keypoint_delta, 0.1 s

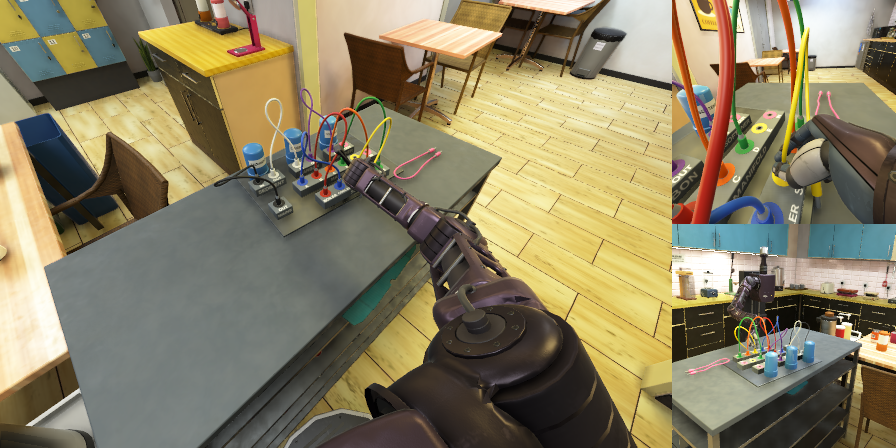R 49 512 656, -43 72 55, 79 1 62, 0, tips 12 35 103, 16 47 104, 5 37 56, -8 34 49, -18 34 45. Base. Head -36 49. Camera 583, 0 75 66, 100 0 0

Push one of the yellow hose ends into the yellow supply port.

R502500498491501491513501508t501486502i497512501m500499505r500500505l501499504 B500500500
